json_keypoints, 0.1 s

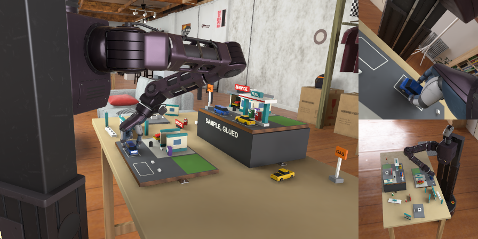R 246 -58 881, 2 -2 -100, -72 69 -2, 15, tips 13 20 104, 13 57 106, 6 38 52, -9 36 47, -18 35 42. Base. Camera -456 -495 1187, 91 35 -25, 36 -93 3
{"arm": {"points": [243.9, -55.7, 1000.7, 258.4, -69.7, 881.1, 233.1, -45.5, 880.3], "thumb": [13.0, 19.5, 104.4], "index": [12.9, 56.7, 105.6], "middle": [5.6, 37.6, 52.5], "ring": [-9.0, 35.8, 46.8], "little": [-18.5, 35.0, 42.5]}, "base": [0.0, 0.0, 0.000]}

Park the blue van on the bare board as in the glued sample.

{"arm": {"points": [244.0, -55.6, 1000.2, 260.2, -71.2, 880.7, 231.7, -44.0, 879.8], "thumb": [13.0, 15.6, 104.4], "index": [13.9, 60.8, 105.6], "middle": [5.6, 37.1, 53.2], "ring": [-9.1, 36.0, 46.5], "little": [-18.1, 34.9, 42.5]}}
